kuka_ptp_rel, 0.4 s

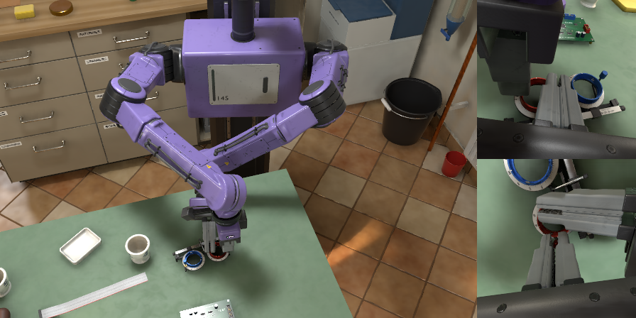R joints 114 14 61 74 92 92 104, 569 -55 48, 1 0 -100, -99 -16 -1, 7. L joints 111 -8 57 93 17 90 95, 571 -98 38, 91 2 -41, 2 -100 1, 3. Torso joints 649. Base. Camera 1233 -44 1129, -66 2 -75, 3 100 0

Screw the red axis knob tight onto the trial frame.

R: PTP_REL {A1 0.03, A2 -0.08, A3 -0.04, A4 -0.03, A5 -0.06, A6 0.09, A7 0.09}
R: GRIP(0.1)
L: GRIP(0.2)
